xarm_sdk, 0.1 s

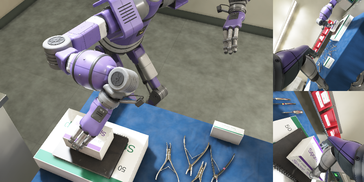R 392 -585 148, -47 -22 -85, 41 -91 0, 88, tips 14 -4 124, 20 101 126, 5 97 125, -13 94 122. L 497 40 192, 52 -30 -80, -16 89 -43, 96, tips 15 12 123, 21 -106 124, 4 -106 125, -13 -107 122. Camera 837 -784 870, -48 45 -75, 69 73 -1
right.set_servo_cartesian([392.1, -585.3, 147.9, 179.8, 31.5, 24.1])
right.set_gripper_position(777)
right.move_thumb(14.3, -4.1, 124.5)
right.move_index(20.0, 100.7, 125.7)
right.move_middle(4.6, 96.6, 125.2)
right.move_ring(-12.5, 94.5, 121.8)
left.set_servo_cartesian([496.6, 40.5, 192.4, -151.7, 24.6, -157.4])
left.set_gripper_position(850)
left.move_thumb(14.9, 12.1, 122.9)
left.move_index(21.1, -105.7, 124.2)
left.move_middle(4.0, -106.2, 125.3)
left.move_ring(-12.6, -106.9, 121.5)

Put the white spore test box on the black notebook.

right.set_servo_cartesian([395.2, -584.0, 142.8, 178.4, 30.4, 23.4])
right.set_gripper_position(647)
right.move_thumb(13.8, 5.8, 125.7)
right.move_index(19.5, 96.5, 126.7)
right.move_middle(5.0, 90.6, 125.2)
right.move_ring(-12.6, 94.8, 121.8)
left.set_servo_cartesian([496.6, 40.6, 192.4, -151.7, 24.6, -157.4])
left.move_thumb(14.8, 12.0, 122.9)
